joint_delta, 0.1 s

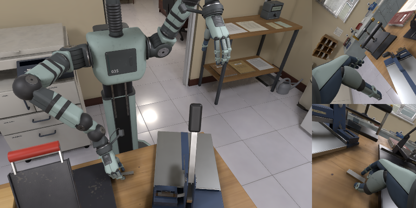R joints 102 36 46 110 19 34 -14, 527 -109 12, 7 42 -90, 99 -17 0, 16, tips 12 19 104, 13 59 105, 5 36 63, -9 33 55. L joints 160 22 50 69 77 -37 -49, 516 223 487, 0 0 -100, -100 0 0, 81, tips 13 10 103, 18 -89 104, 3 -89 105, -11 -90 102. Torso joints 782. Camera 1079 -165 812, -73 26 -63, 33 94 1

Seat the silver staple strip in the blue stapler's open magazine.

R500500500500499501500498t500502500i500499500m500500500r500500500
